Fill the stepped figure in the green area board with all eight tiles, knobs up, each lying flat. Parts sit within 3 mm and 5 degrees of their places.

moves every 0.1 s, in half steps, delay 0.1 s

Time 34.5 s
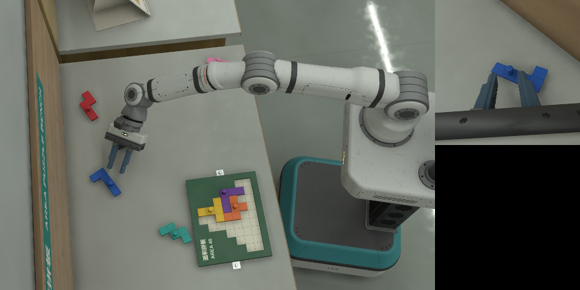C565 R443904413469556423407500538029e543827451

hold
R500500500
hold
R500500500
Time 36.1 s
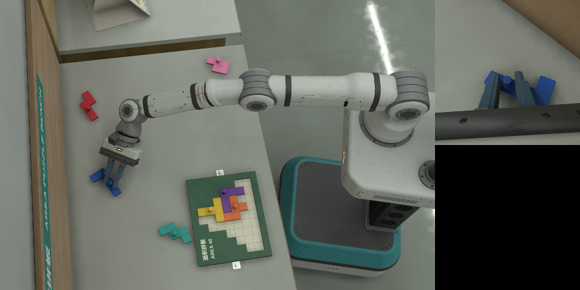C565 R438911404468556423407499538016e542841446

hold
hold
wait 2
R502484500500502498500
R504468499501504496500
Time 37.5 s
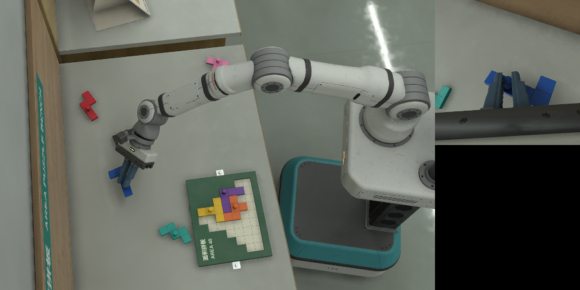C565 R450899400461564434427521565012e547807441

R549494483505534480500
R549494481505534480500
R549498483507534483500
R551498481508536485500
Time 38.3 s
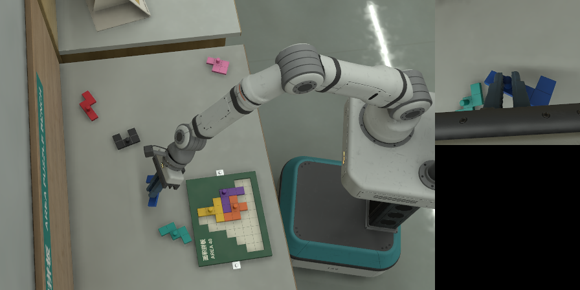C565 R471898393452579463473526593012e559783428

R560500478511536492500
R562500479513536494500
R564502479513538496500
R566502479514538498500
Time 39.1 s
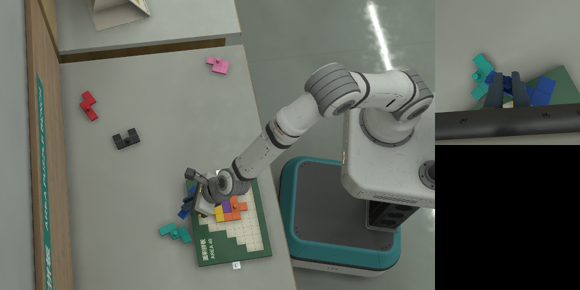C565 R496897384447585504525510596012e574773408

R568500478517536509500
R568500478517534511500
R566498477516532512500
R564500477518532513500
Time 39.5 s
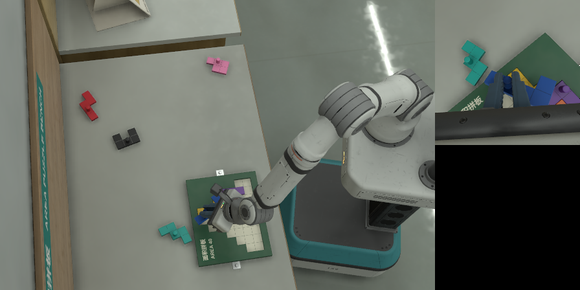C565 R510898380446580527547502588012e581773397

R564500477518532515500
R564504477518532517500
R562508477517530519500
R560514478517528519500
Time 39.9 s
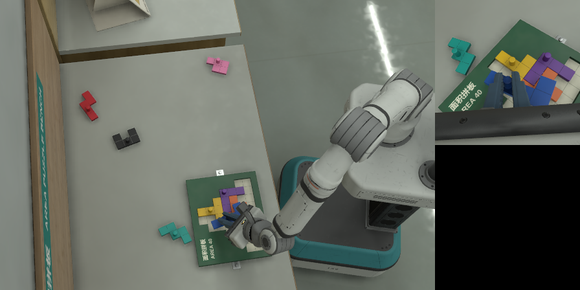C565 R523898375446569548566498575012e587778384

R551522483516524518500
R540530488512518516500
R524532491507510509500
R513526496503506505500
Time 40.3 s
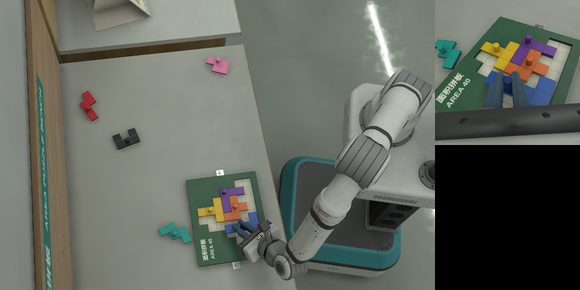C565 R533903372447557563576500564012e591787373

R504514499
R500506500
hold
hold
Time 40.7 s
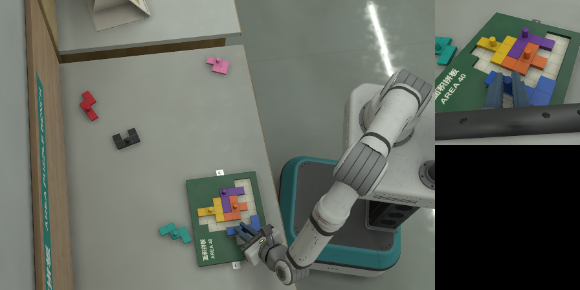C565 R533906371448556564578500563012e591792370

hold
R502500500
R502504498
R502508498
R500510498
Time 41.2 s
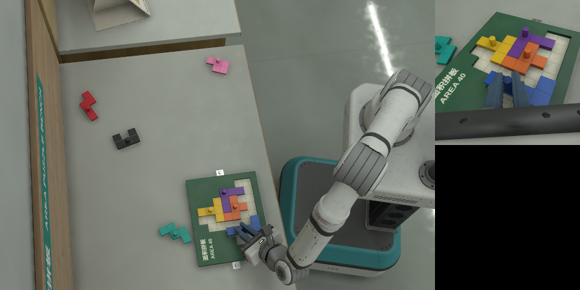C565 R534906371448556564577500563012e591792370

R500510500
R500512500
R500512500
R500512500
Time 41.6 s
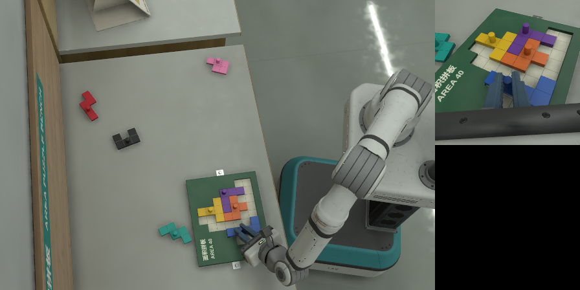C565 R534909371448556564577500563012e590794369

R500508500
hold
hold
R500502500500500500517
hold
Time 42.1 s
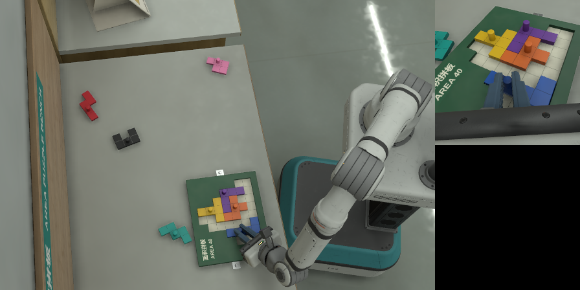C565 R533910371447556564577501563012e590795369

hold
hold
hold
hold
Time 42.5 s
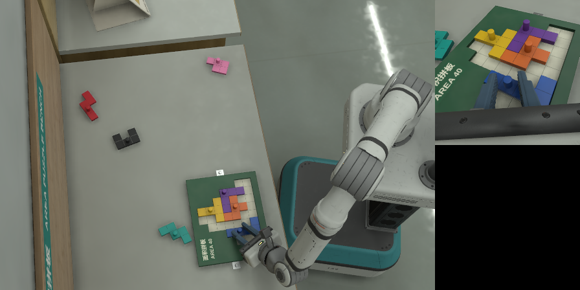C565 R533910371447556564577501563029e590795369

R497484504498500498500
R493470509499500494500
R481462521494498485500
R467466534490494474500
R455472544486492470500
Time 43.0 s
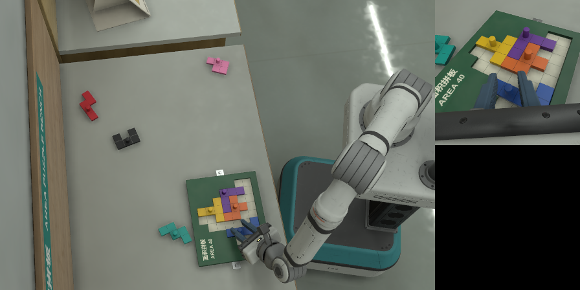C565 R532906373450559563577498564029e589790372

R450480551483490467500
R446486553480486469500
R444490554478484472500
R443494558477480476500
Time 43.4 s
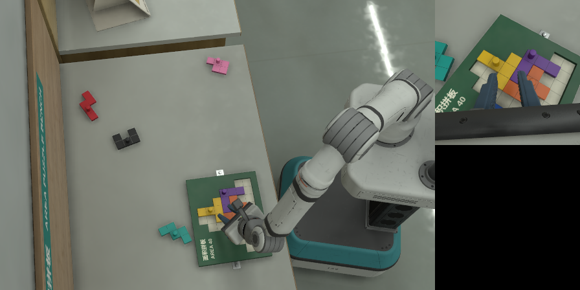C565 R522901382461576552571489570029e583779387

R439496558475478478500
R436498561474474484500
R434500563475472490500
R434500565477470495500
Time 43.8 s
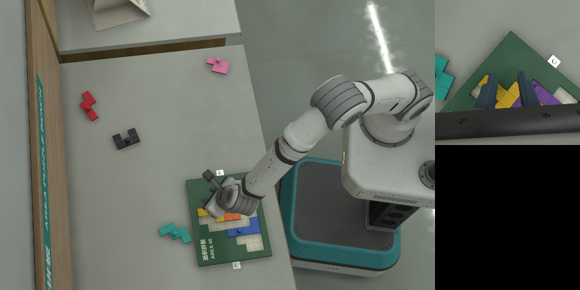C565 R509900394467589532558492581029e576773403

R432498563478468501500
R432498565481468507500
R434500563482466512500
R434500563486466516500
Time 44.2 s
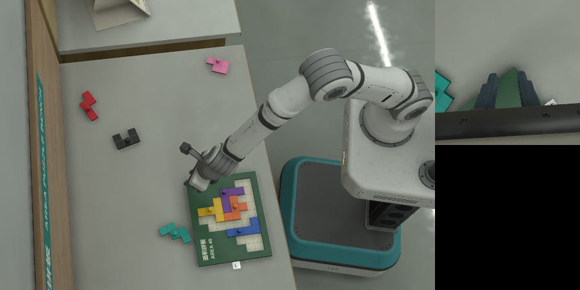C565 R496900407462592511538505592029e570772419

R434500561489468519500
R435498559493470523500
R435496557496470526500
R439496558500472528500
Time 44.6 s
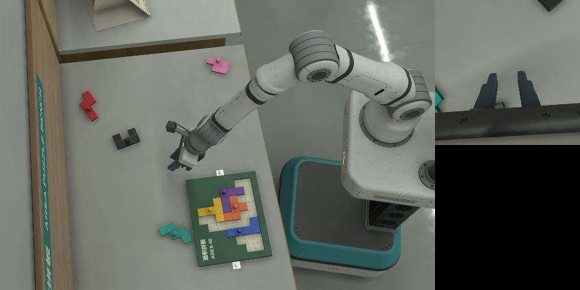C565 R483900420451587493516516597029e565774431

R439496558504476531500
R441498556505476533500
R446500553508478531500
R448502551512480532500
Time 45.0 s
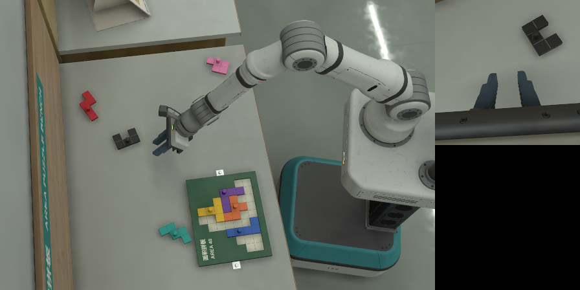C565 R470900431436575484494516599029e560779441

R453504546512482532500
R460512539512486528500
R469514532511490522500
R479516519508494515500
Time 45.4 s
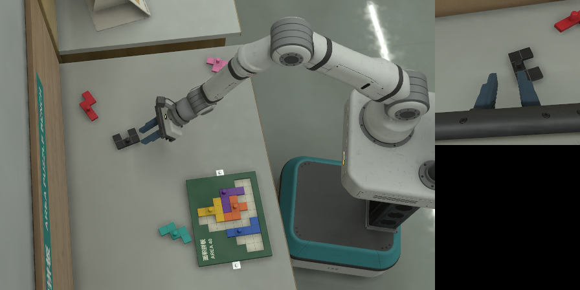C565 R461901441424562480479505598029e556787449

R488516510505496509500
R495512505501498504500
R498504502
hold
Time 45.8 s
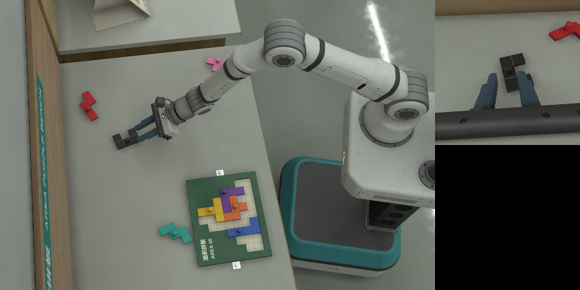C565 R457904443420557480475500597029e553792451

hold
hold
R486510496
R473520494
R465528491500500502500
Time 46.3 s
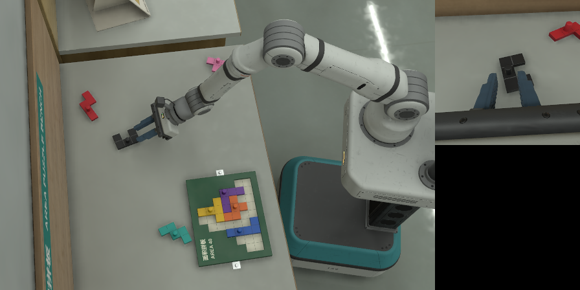C565 R457905443420557480476500597029e553793451

R465526491500500502492
R471520492
R479512495
R490506499
